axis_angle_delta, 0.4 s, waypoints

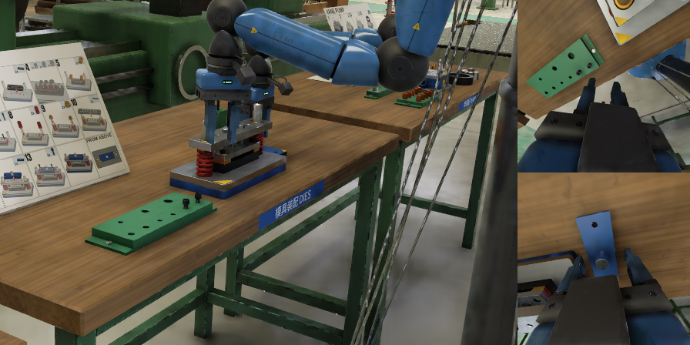R 469 -216 46, 0 0 -100, -35 -94 0, 74. L 469 203 151, 0 0 -100, -90 -44 0, 31. Base. Camera 204 1577 529, 13 -94 -30, -99 -16 7

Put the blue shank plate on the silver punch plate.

right position: 0.0 -0.1 -3.3; rotation: 0.03 -1.00 0.06 0.1
left position: 0.0 0.0 0.0
